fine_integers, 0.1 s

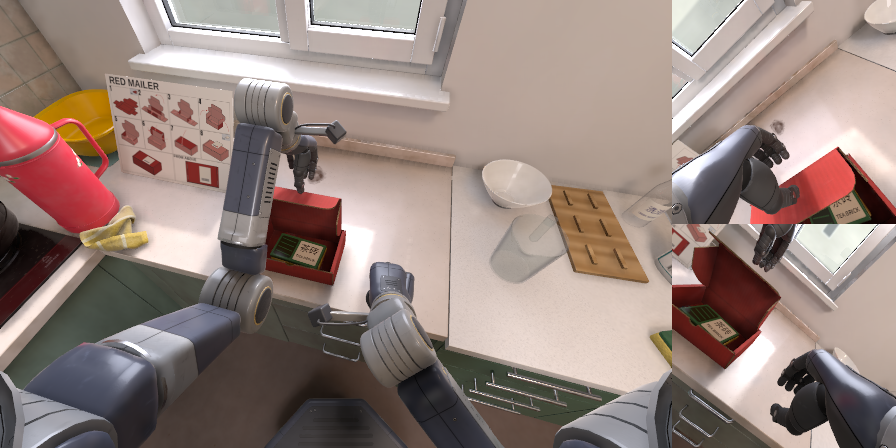R 348 -82 928, 17 -2 -98, 97 -16 17, 26, tips 15 27 124, 21 68 125, 4 68 125, -12 69 121, -28 72 109. L 575 66 1022, -14 4 -99, -96 25 14, 38, tips 14 -20 125, 21 -73 125, 4 -74 125, -13 -75 122, -27 -76 109. Base. Head 0 52. Camera 108 -3 1467, 61 0 -79, 0 -100 0
34817,-8236,92757,22942,19447,1776,2602,1508,2709,12391,2102,6786,12497,427,6838,12517,-1201,6877,12143,-2755,7151,10914,57458,6613,102243,18700,-24144,-1809,3829,1443,-2012,12460,2073,-7314,12503,398,-7369,12515,-1253,-7455,12160,-2700,-7647,10902,0,0,0,-15,9092

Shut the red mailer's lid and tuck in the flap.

34856,-8079,92749,22904,19403,1729,2913,1499,2453,12427,2100,6874,12504,429,6877,12532,-1203,6870,12146,-2759,7132,10913,55949,7240,100258,18698,-24156,-1717,3841,1453,-1983,12464,2070,-7330,12506,400,-7384,12520,-1256,-7380,12156,-2752,-7538,10903,-10,-14,-2,-12,9091
